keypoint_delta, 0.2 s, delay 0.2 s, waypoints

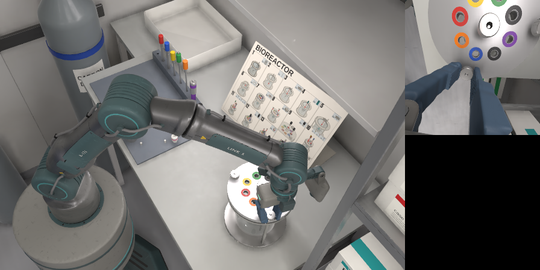R 197 1016 500, 0 100 0, 96 0 30, 24. Base. Camera 1223, 0 80 60, 100 0 0

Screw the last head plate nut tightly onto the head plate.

R500500498509500508492500490 B500500500
